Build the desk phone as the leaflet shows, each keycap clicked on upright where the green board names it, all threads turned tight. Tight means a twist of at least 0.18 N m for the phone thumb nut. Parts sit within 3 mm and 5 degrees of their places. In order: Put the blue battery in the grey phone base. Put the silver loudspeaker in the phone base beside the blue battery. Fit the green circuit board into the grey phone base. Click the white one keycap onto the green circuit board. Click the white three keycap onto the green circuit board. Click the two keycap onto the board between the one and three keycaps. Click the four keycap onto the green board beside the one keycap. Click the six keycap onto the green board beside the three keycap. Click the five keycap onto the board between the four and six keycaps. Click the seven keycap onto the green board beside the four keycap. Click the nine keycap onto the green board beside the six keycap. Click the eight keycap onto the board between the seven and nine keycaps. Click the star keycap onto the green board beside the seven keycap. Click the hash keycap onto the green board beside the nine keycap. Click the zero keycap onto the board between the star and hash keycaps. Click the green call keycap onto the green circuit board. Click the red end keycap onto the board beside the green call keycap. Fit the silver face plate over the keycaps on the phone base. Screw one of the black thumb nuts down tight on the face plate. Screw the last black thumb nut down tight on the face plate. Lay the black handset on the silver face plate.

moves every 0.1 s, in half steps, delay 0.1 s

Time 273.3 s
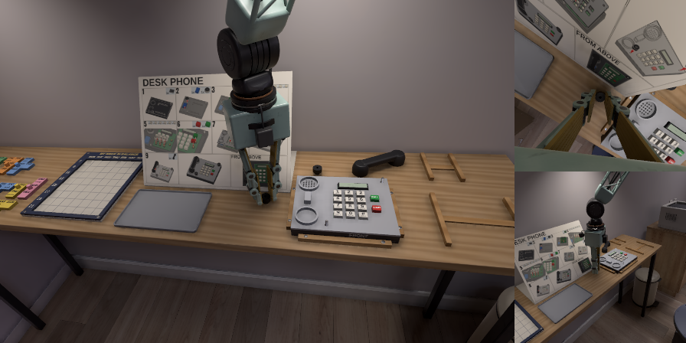C537 R493624383500600500596500528024e533448320

R501466498
R506438494500496500500
R510426490500488500500
R523440481498476499500
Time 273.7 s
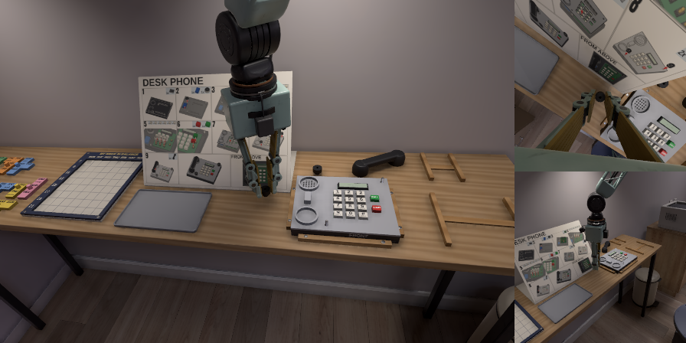C537 R494615382499600501595500530024e535443317

R531468474498468499500
R534490469497464498500
R534496469499462497500
R534500469499462497500
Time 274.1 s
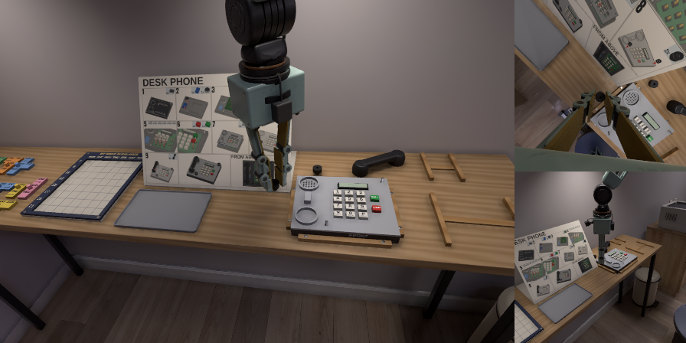C537 R500609377499600501586500551024e540434313

R534500469498462499500
R534498469498462499500
R536500470498464499500
R536500470499464497500
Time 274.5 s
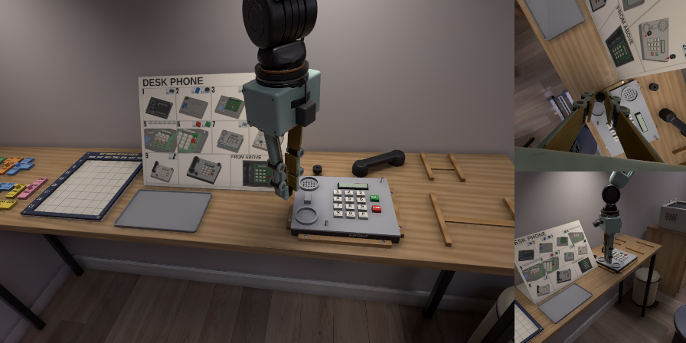C537 R507609370499600501568500573024e543429310

R536500470499462497500
R535500467497462498500
R534500469498464499500
R534500469498464499500
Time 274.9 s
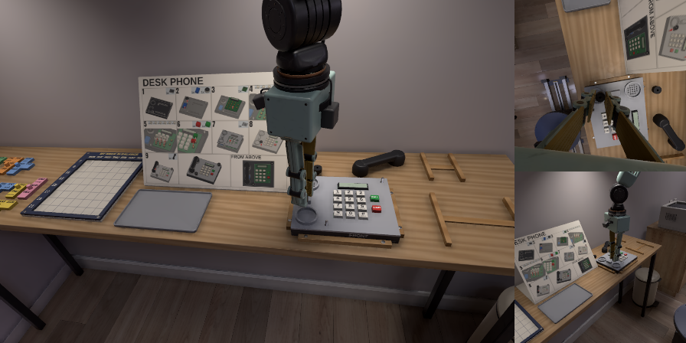C537 R515609364499600501545500589024e547425308

R535500467499462497500
R536504470499462497500
R533506471498464499500
R526514478498474499500
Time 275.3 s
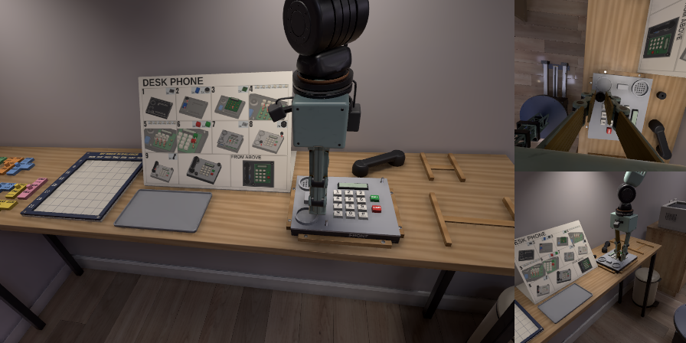C537 R522609357500600501519499598024e550422306

R518518485498482499500
R507516492
hold
hold
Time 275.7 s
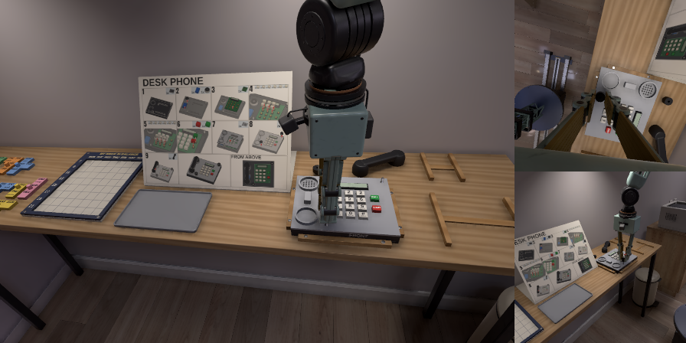C537 R525612354500600500508500600024e551422307

hold
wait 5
R502504501
R502506501500498500500
R502508501
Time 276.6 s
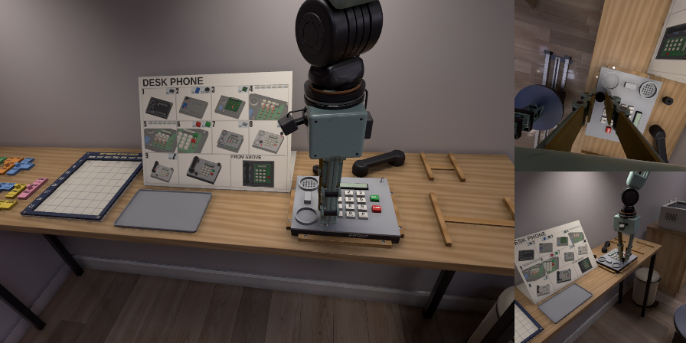C537 R525613354500600500508500600024e551423307

R501506498
R500510500
R500512500
R500514500
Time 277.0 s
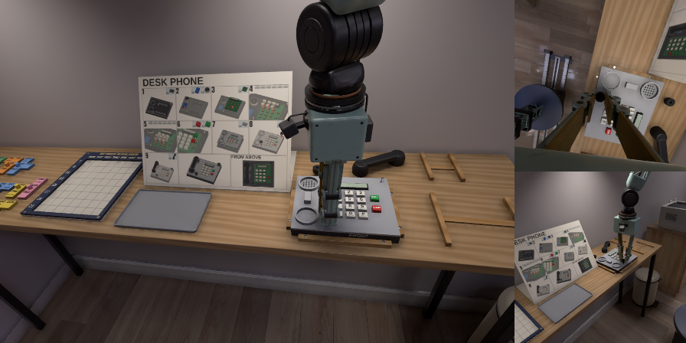C537 R525614354500600500507500600024e551424308

R500510500
hold
R500502500
hold
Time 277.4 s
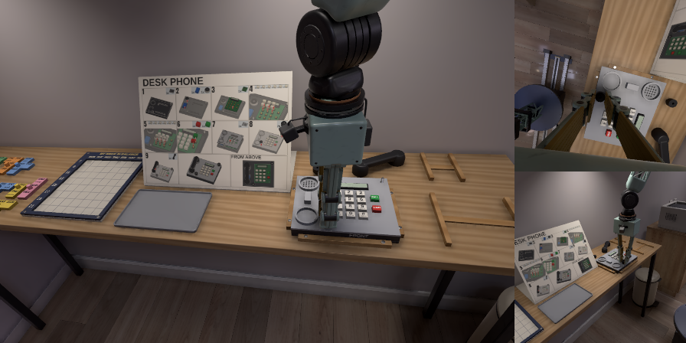C537 R525616354500600500507500600024e550425310

hold
R500502500500534500500
R500502500500570500500
R500502500500586500500
R500502500500586500500
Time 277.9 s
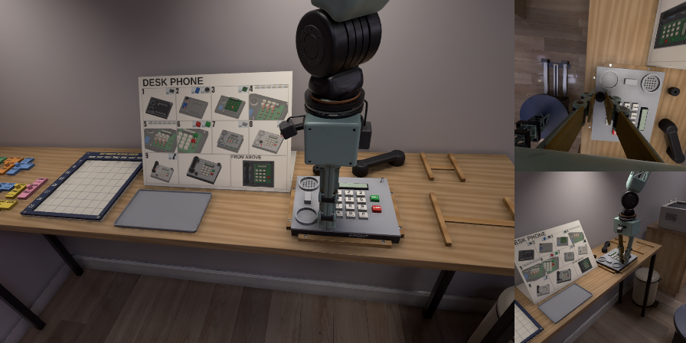C537 R525616354500600500531500595024e550425309

R500502500500586500500
R500502500500584500500
R500502500499584502500
R500502500500586500500
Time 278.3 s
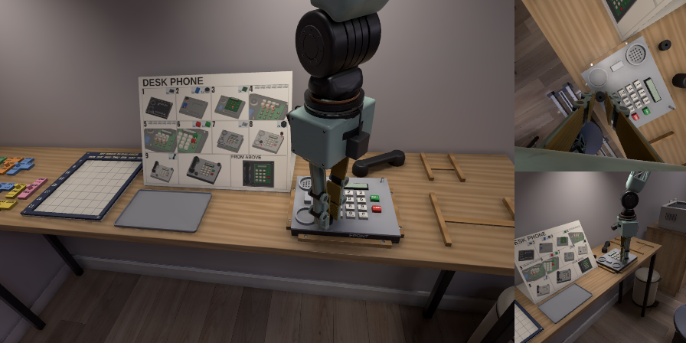C537 R525616354500600500581500559024e550425309

R500502500500586500500
R500502500500586500500
R500502500499586502500
R500502500500586500500
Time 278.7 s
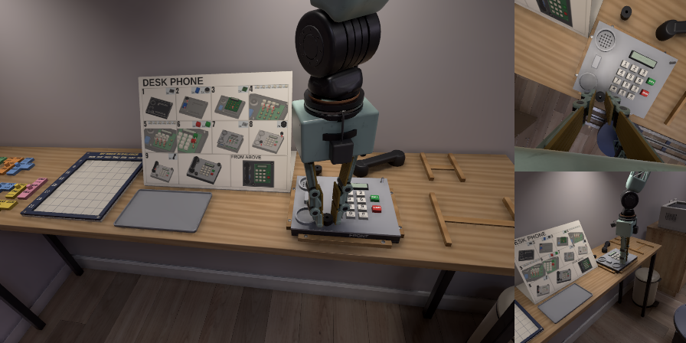C537 R525616354500600500600500501024e550425310

R500502500500584500500
R500502500502584501500
R500502500502584501500
R500502500500582500500
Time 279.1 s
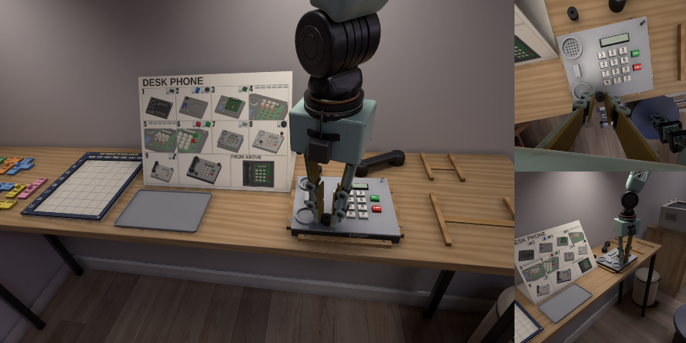C537 R525616354500600500582500443024e550425309

R500502500499584502500
R500502500499586502500
R500502500500586500500
R500502500500584500500
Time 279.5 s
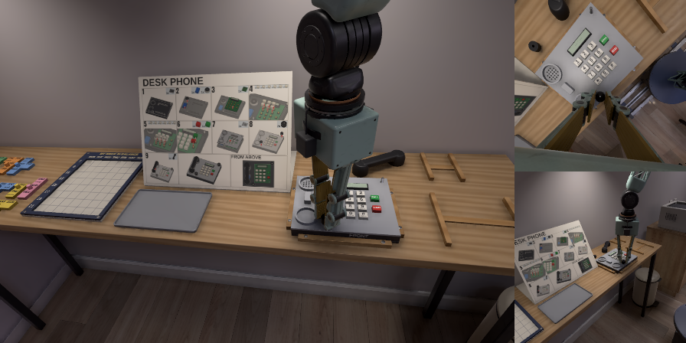C537 R525616354500600500534500406024e550425310

R500502500500584500500
R500502500500584500500
R500502500500586500500
R500502500502586501500
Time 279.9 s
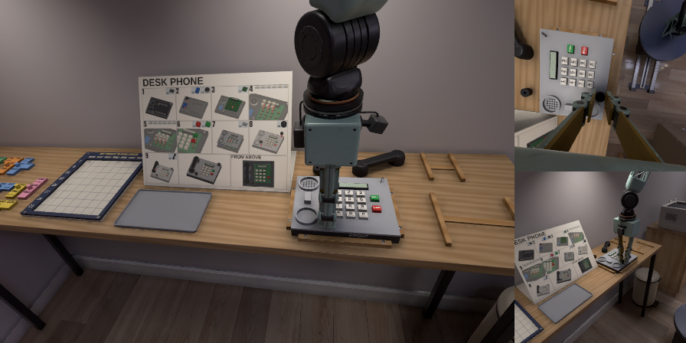C537 R525616354501600500473500404024e550425309

R500502500502580501500
R500502500500552500500
R500502500500522500500
R500502500500504500500
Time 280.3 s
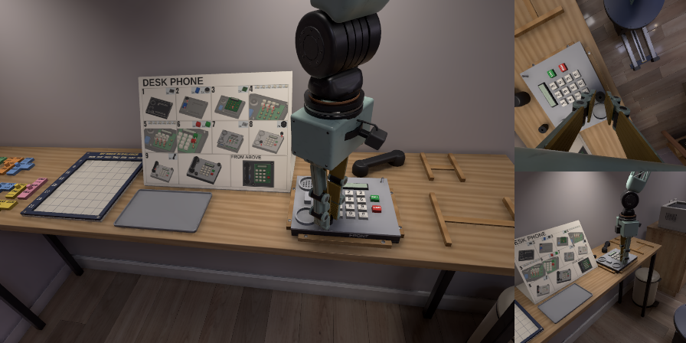C537 R525616354500600500428500431024e550425309

hold
hold
R500500500500500500510
hold
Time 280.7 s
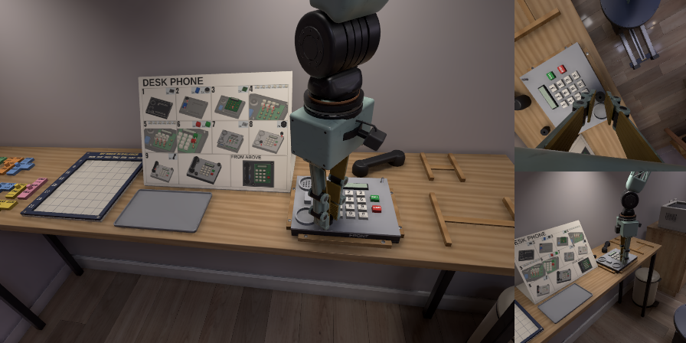C537 R525616354500600500426501432024e550425309

hold
hold
R500500500500496500500
R500500500500470500500
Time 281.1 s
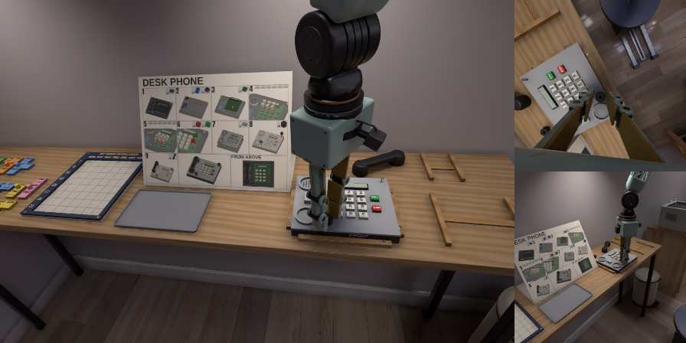C537 R525616354500600500426500432034e550425309

R500500500500438500500
R500500500500420500500
R500500500500416500500
R500500500500418500500
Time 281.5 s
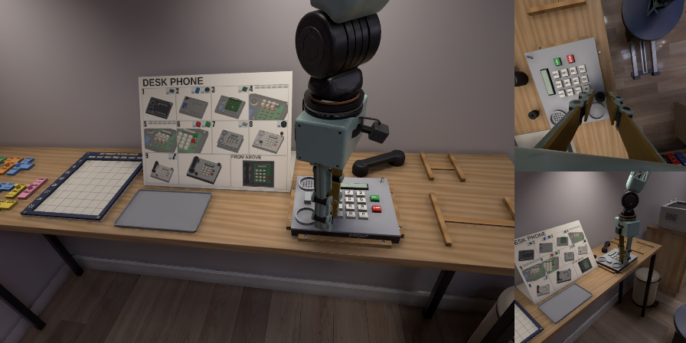C537 R525616354500600500456500410034e550425309

R500500500500418500500
R500500500500418500500
R500500500500418500500
R500500500500418500500
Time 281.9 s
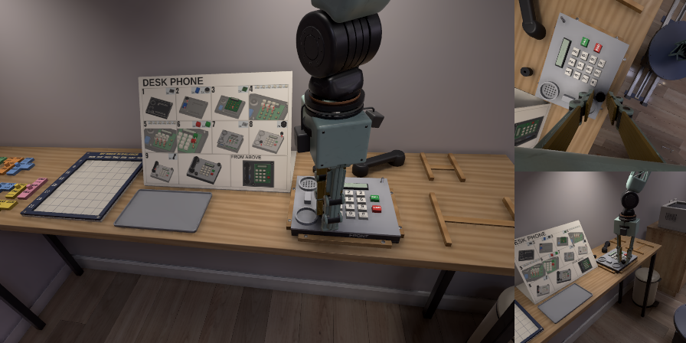C537 R525616354500600500516500401034e550425310

R500500500500418500500
R500500500500418500500
R500500500501418498500
R500500500501418498500
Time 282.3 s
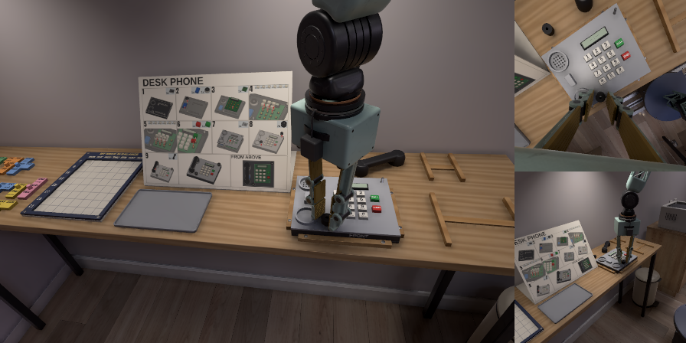C537 R525616354499600500569501428034e550425310

R500500500500418500500
R500500500498418499500
R500500500500418500500
R500500500500416500500
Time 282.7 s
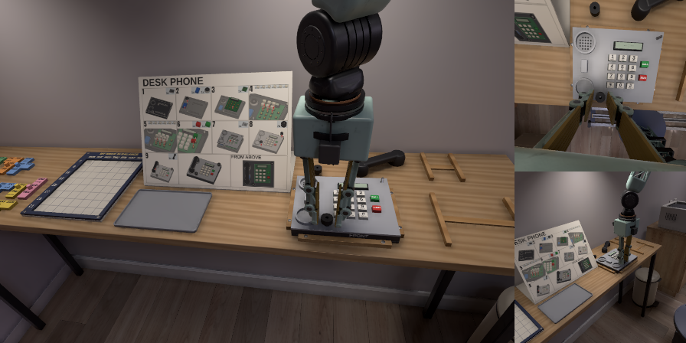C537 R525616354500600500598500481034e550425310

R502500501500418500500
R500500500500418500500
R498500499500418500500
R500500500500418500500
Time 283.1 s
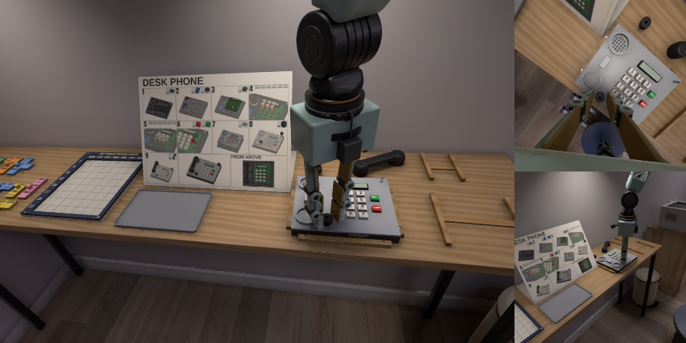C537 R525616354500600500591500541034e550425310

R500500500500418500500
R500500500500418500500
R500500500500418500500
R500500500500418500500
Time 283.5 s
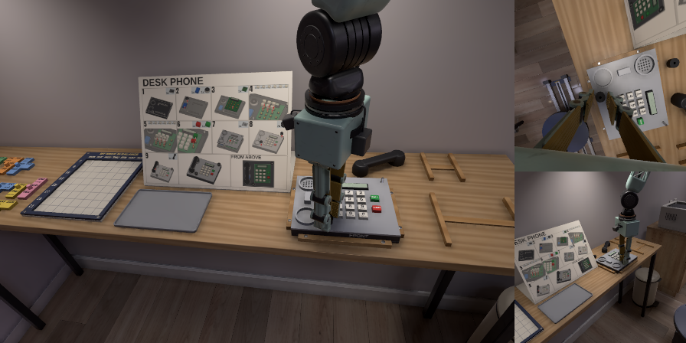C537 R525616354500600500552500586034e550425310

R500500500500418500500
R500500500500418500500
R500500500500418500500
R500500500500418500500
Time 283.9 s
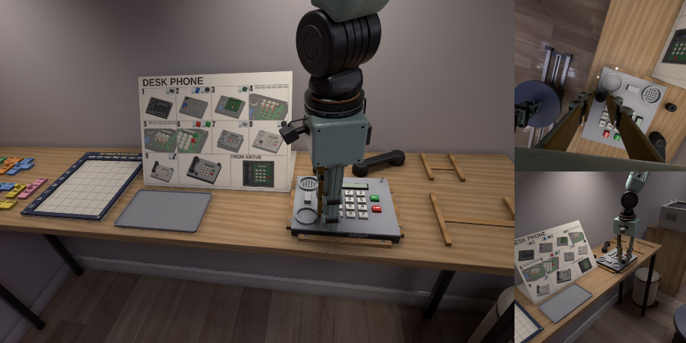C537 R525616354500600499493501600034e550425310

R500500500502418501500
R499500502502418501500
R500500500500418500500
R500500500501418498500
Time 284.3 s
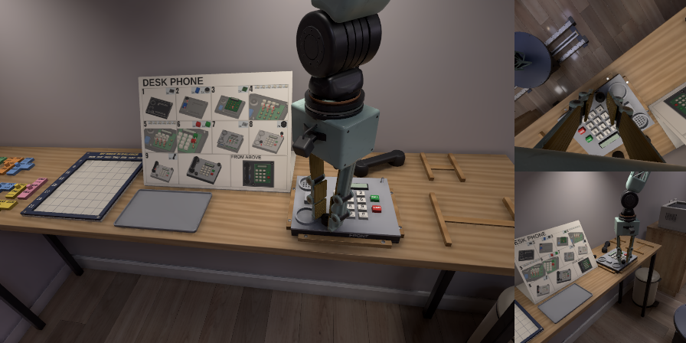C537 R525616354500600500438500578034e550425310

R500500500500418500500
R500498500500418500500
R502500501500418500500
R500500500500418500500
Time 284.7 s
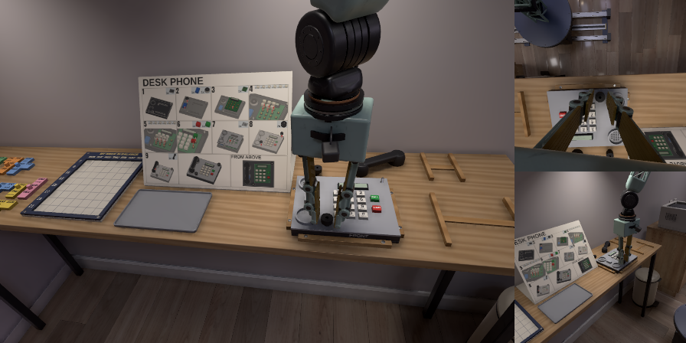C537 R525616354500600500404500528034e550425310

R500500500500426500500
R500500500500454500500
hold
hold
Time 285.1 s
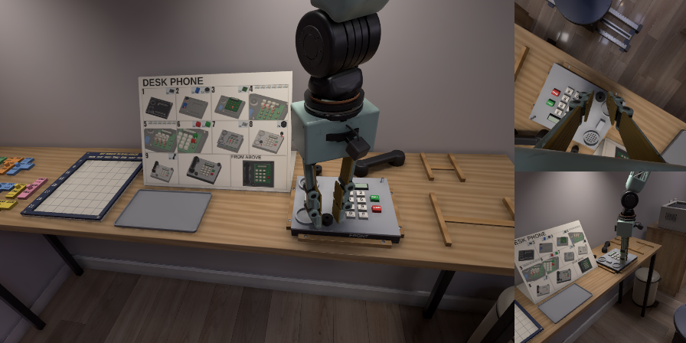C537 R525616354500600500402500479034e550425310

R500500500500502500479
hold
hold
hold
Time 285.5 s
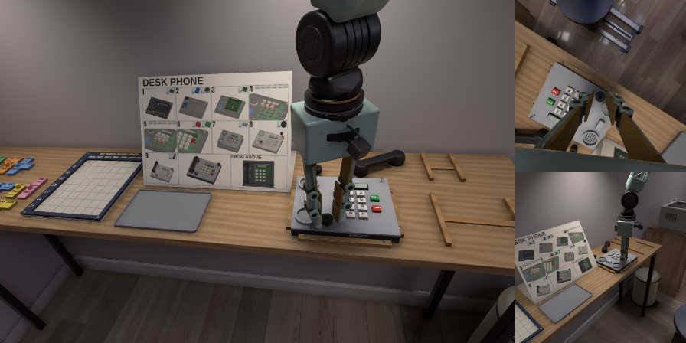C537 R525616354500600500402500478031e550425310

hold
hold
R500500500500508500500
R500500500500536500500
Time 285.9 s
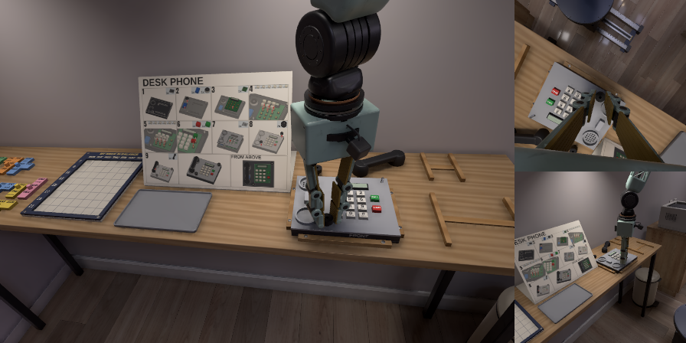C537 R525616354500600500402500478024e550425310

R500500500500566500500
R500500500500580500500
R500500500500582500500
R500500500500582500500
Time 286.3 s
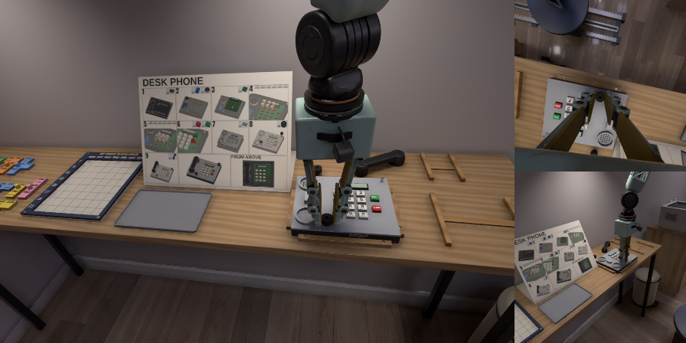C537 R525616354500600500402500519024e550425310

R500500500500584500500
R500500500500582500500
R500500500500582500500
R500500500500582500500
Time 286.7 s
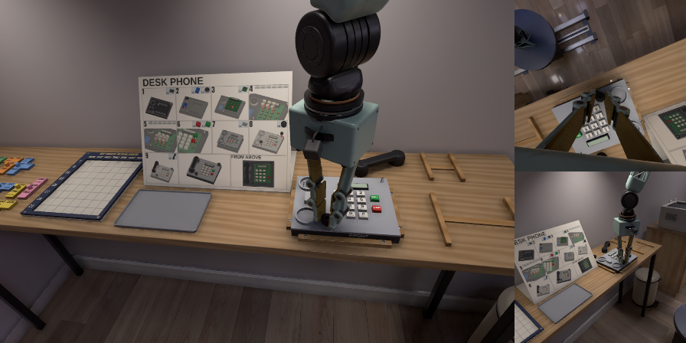C537 R525616354500600500430500572024e550425310

R500500500500582500500
R500500500500582500500
R500500500500582500500
R500500500500582500500
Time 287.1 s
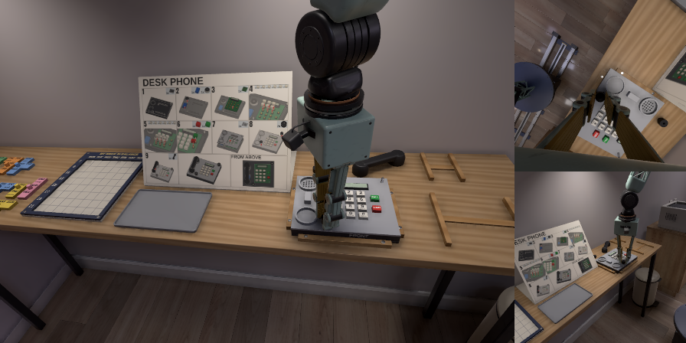C537 R525616354500600500484500599024e550425310

R500500500500582500500
R500500500500582500500
R500500500500582500500
R500500500500582500500
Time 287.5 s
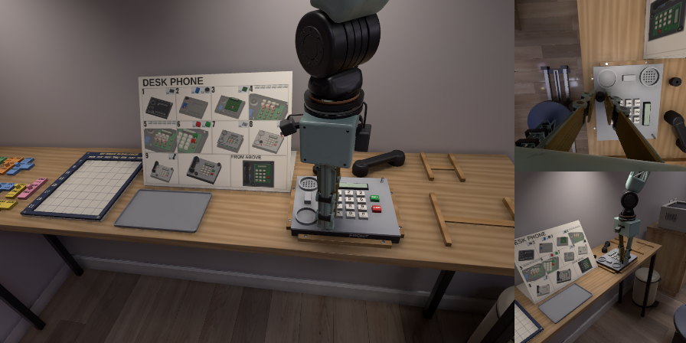C537 R525616354500600500543500590024e550425310

R500500500500584500500
R500500500500584500500
R500500500502582501500
R500500500500582500500
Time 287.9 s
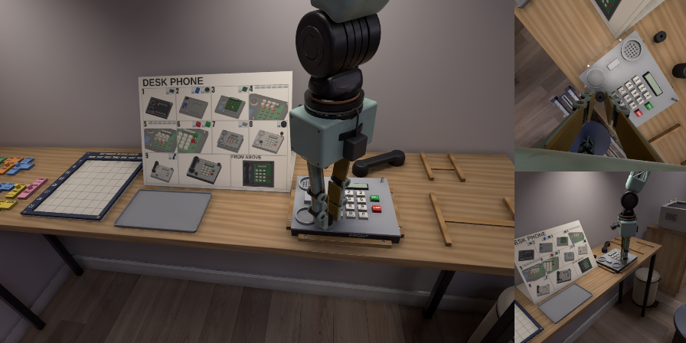C537 R525616354500600500587500549024e550425310

R500500500500582500500
R500500500500582500500
R500500500502582501500
R500500500500582500500
